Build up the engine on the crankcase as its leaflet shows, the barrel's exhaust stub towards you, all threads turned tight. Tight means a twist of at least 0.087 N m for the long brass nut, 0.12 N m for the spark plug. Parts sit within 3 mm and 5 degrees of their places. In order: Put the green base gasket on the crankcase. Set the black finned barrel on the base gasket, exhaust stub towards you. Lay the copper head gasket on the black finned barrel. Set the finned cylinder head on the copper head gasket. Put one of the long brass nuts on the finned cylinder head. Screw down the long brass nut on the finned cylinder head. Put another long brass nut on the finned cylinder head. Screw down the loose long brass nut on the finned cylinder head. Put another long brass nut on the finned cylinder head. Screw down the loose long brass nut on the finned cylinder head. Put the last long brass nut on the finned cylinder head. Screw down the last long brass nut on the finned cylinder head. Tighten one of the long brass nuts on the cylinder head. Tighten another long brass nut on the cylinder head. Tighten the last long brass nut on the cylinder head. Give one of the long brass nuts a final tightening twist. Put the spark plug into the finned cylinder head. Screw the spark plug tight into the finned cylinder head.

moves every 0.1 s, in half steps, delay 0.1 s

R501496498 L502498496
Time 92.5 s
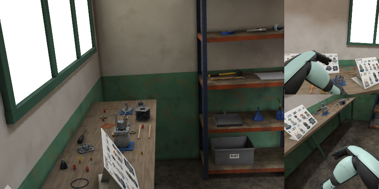C517 R645661517434560455473537589081t513490603i518589604m503590605e746658533 L565631431470553579593535511081t513510603i518411604m503411605e580677359

L501496498
L500492500498500504500
L496488505498502510500
L492480508497502518500e498490495
L489472511493502525500e495482491
L485462515490502533500e494480493
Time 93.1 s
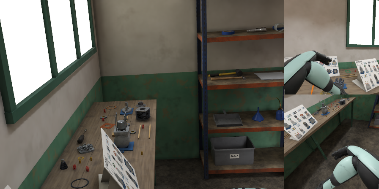C517 R645661517434559455473537589081t513490603i518589604m503590605e746658534 L563629432467552578590543510081t513510603i518411604m503411605e579675359

L480456516489500541500e494476493
R503498497 L480446517484500552500e491474490
L479438519479498565500e492470488
L480428517474494576500e493466486
L484422517469488587500e494462484
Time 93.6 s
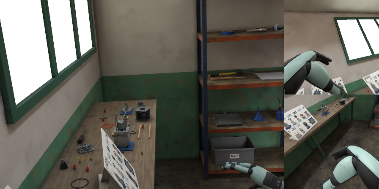C517 R645662517434559455473537589081t513490603i518589604m503590605e746658533 L557616438445544571563578500081t513510603i518411604m503410605e577668357

L490420518462482599500e494462482
L499418517452476612500e498460480
L509424519444470622500e499458478
L517436522438462630500e499456476
L521454527431452640500e502456475
